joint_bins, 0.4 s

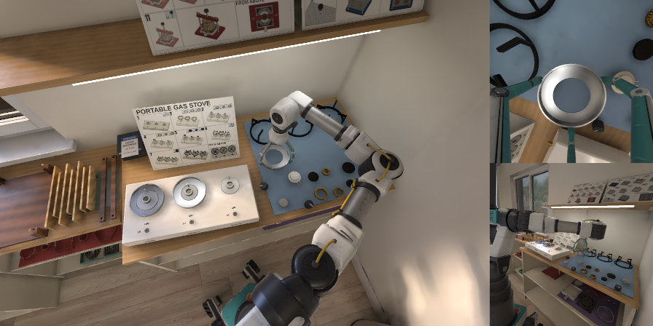R joints 84 85 -74 94 -91 94 43, 469 -504 869, 1 0 -100, -83 56 -1, 134, tips 0 -72 200, 64 37 200, -65 37 200. Torso joints 259. Base. Head -39 60. Camera 131 -54 1766, 38 -31 -87, -63 -77 0

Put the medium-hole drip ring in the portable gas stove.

152 106 120 154 135 145 176 174 128 128 128 128 128 128 129 129 128 128 128 128 128 128 128
